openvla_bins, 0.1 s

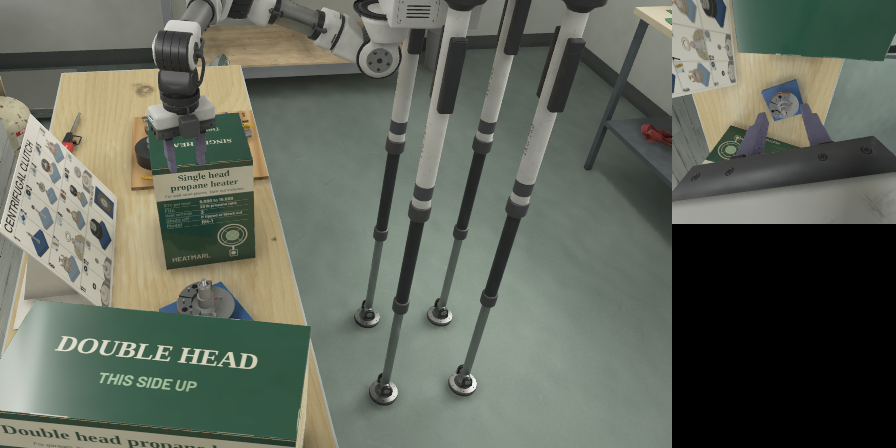R -287 -120 1198, -7 77 63, 85 -29 45, 46. Base. Camera 1035, 6 -77 -64

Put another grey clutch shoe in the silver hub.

125 115 142 128 130 129 107 128 128 128
